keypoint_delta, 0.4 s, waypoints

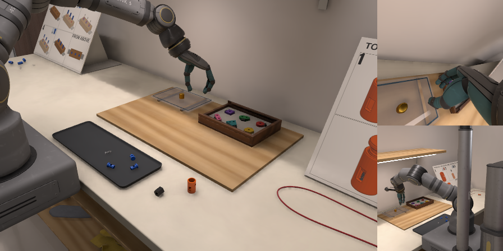R 29 338 874, -3 100 1, 99 3 -15, 32, tips 13 17 105, 20 62 106, 5 62 105. Base. Camera 1165, 0 47 88, 100 -1 0

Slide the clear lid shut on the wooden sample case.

R449509539523501518490498480t500502500i500496500m500497500 B500500500
